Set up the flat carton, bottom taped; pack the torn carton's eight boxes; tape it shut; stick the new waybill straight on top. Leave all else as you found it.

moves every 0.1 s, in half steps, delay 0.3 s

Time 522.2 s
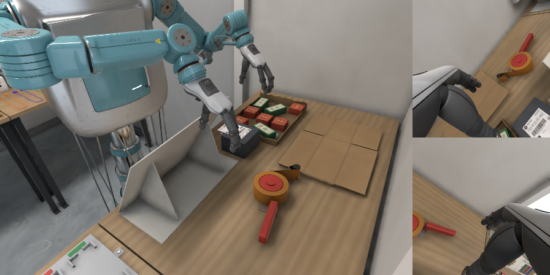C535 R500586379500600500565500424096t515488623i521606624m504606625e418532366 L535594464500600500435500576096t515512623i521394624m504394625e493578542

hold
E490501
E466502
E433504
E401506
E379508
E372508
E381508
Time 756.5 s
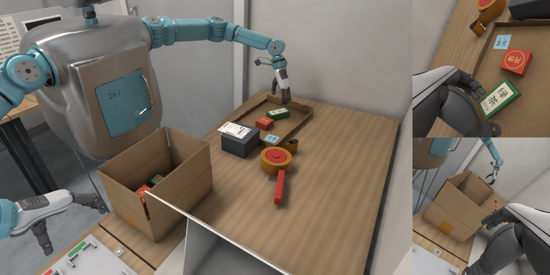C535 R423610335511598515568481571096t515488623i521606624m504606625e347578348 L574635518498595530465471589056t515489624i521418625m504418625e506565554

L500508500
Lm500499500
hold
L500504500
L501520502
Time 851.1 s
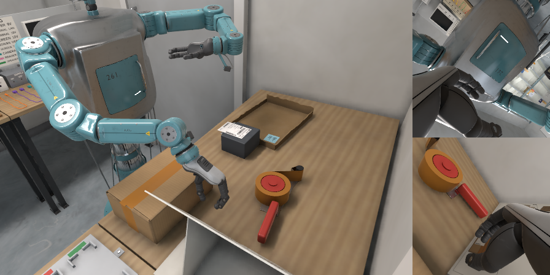C535 R493638374494599487589499455033t515523624i521571625m504570626e403586403 L470571484433493426575492434062t516491625i521415625m504415625e505556569

hold
hold
hold
R498478510i500501500m500501500 L513514514507496490500t499499499i500503500m500503500
R493450523499500498500 L525530530514494478500t499493499i500509500m500509500
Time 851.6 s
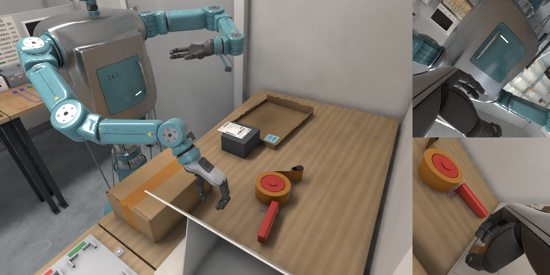C535 R494638373494599487589500455033t515523624i521571625m504570626e404586403 L471571484433493426575492434062t516491625i521415625m504415625e505556569

R489422534500502496500 L539548546522490468500t500489500i500512500m500512500
R487406543500502496500 L548562553530488460500t500488500i500512500m500512500
R486388551 L552572555535486451500t500489500i500511500m500511500
R484378556501502497500 L550574552538484445500t500491500i500505500m500504500
R479374560500502496500e501456482 L541572541536478439500t500498500i500504500m500504500
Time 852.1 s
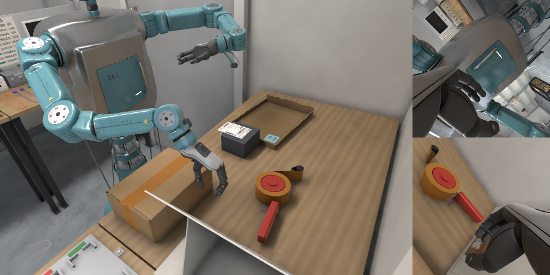C535 R492627379496599487589497454034t515523624i521571625m504571626e401584400 L478579491438513422577487437044t515484624i521424625m504425625e504554575

R474376563500502496500e504452485 L530566526531474437500t500497500e482476537
R465380567502502495500 L520562510528474436500t500495499i500505499m500503500
R457384568506502493500 L517562499526472437500t500499500i500501500m500501500
R441394569509504491500t500499500 L513560490524468438500t500499500i500499500
R424408568513504490500e484470483 L509556481520464438500t500501500m500499500
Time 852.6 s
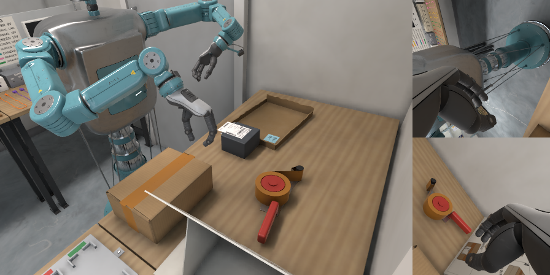C535 R487595394500599486588493453034t515523624i521572625m504571626e399575395 L490600501474561425576465445026t515475624i521433625m504433625e499549587

R399438553517506485500e439470462 L504548470518460439500
R379474529523506483500e392482448 L503542463517460441500
R374518490529506482500e350518452 L502536457516456444500
R381554458532506483500e319548471 L504530452514452445500
R400574436525506486500e310546493 L507522448513450448500
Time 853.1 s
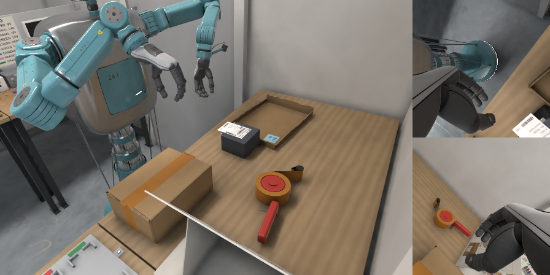C535 R467572411512599496585487449035t515522624i521572625m504571626e393567390 L494615497534573441563435457025t515473624i521433625m504433625e501543581

R415580425518504492500 L507518448511450453500
R426584415516504492500 L505522454509454456500
R432586410516504492500 L506528460508460461500
R439582416516504491500 L503538474506474475500
R445572424514504491500 L501542488
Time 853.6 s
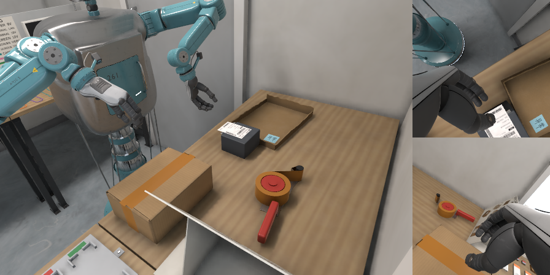C535 R441588398525595516581488442035t515522624i521572625m504571626e348574384 L498621485582550474543415470025t515473624i521433625m504433625e504540540

R456558439510504493500 L502530499
R467542453508504494500
R480526472 L500502500
hold
R499500498500500500500 L500500500
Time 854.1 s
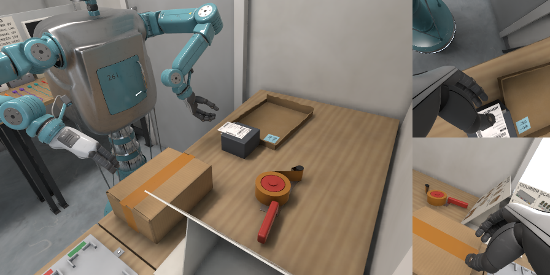C535 R427607379532591526578490438035t515522624i521572625m504571626e321556392 L499629482592538490534410473025t515473624i521433625m504433625e499549521

hold
hold
hold
hold
R503500501
R503500503 L503500501
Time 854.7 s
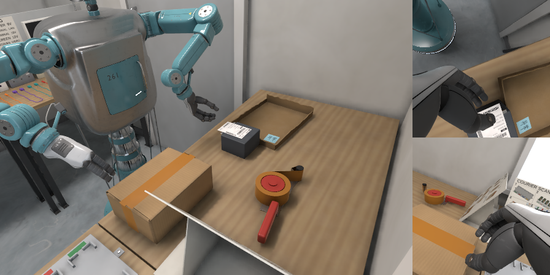C535 R425609376533590527578490438035t515522624i521572625m504571626e320554393 L499629481592538489534410473025t515473624i521433625m504433625e499549521

hold
hold
hold
L505516496
L509534491
L515548489
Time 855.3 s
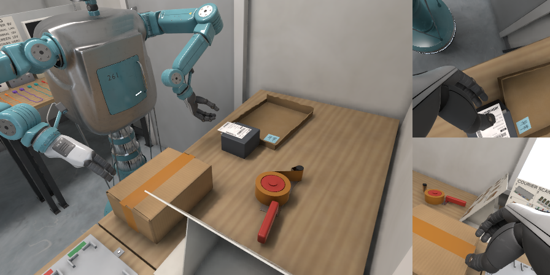C535 R426609377533590527578490438035t515522624i521572625m504571626e320554392 L499629481592538489534410473025t515473624i521433625m504433625e499549521

L520552486
L527542481
L529526476
L525512478e501518502
L519504485e503518507
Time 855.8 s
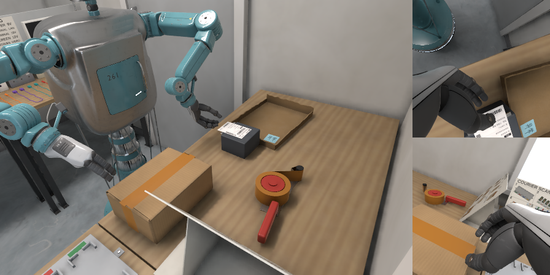C535 R426609377533590527578490438035t515522624i521572625m504571626e320554392 L502638479592538490534410473025t515473624i521433625m504433625e499556519

L512500492e503510507
hold
hold
hold
Lt500496500i500505500m500505500
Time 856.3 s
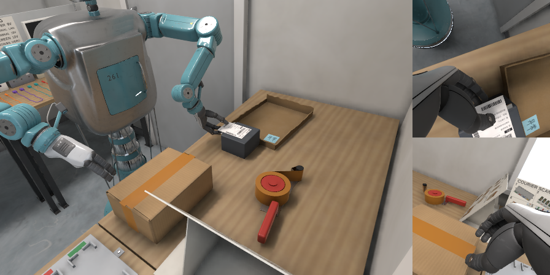C535 R426609377533590527578490438035t515522624i521572625m504571626e320554392 L508642475592538489534410473025t515473624i521433625m504433625e499560520

hold
Li500505500m500505500
Lt500497500i500505500m500505500
Lt500497500i500505500m500505500
Li500505500m500505500
Lt500497500i500505500m500505500
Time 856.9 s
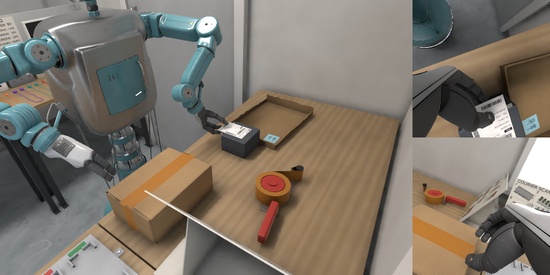C535 R426609377533590527578490438035t515522624i521572625m504571626e320554392 L508641475592538489534410473017t515470624i521438625m504438625e499560520

Lt500497500i500505500m500505500
Lt500497500i500506500m500505500
Lt500496501m500504500
hold
Lt500495500
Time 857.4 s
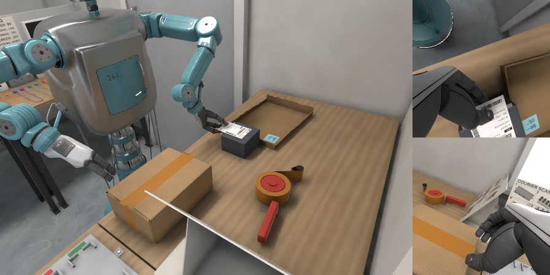C535 R426609377533590527578490438035t515522624i521572625m504571626e320554392 L508641475592538489534410473005t515466624i521445626m504445625e499560520

Lt500496498i500504498m500501499
Lt500492496i499508497m500502498
Lt501488495i499510496m500504498
hold
hold
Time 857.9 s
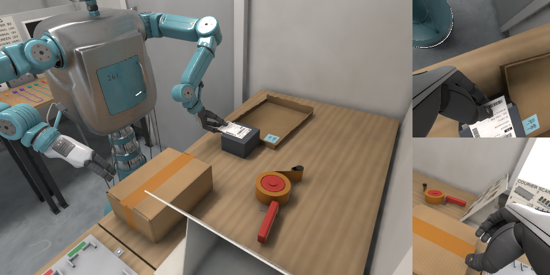C535 R426609377533590527578490438035t515522624i521572625m504571626e320554392 L508641475592538489534410473000t516462625i521448626m504449625e499560520

hold
R494498487496498506500 L489492509
R488494475493498514500 L476478520
R483488464489498523500 L462454528
R484486457485498529500 L462430527500502500500
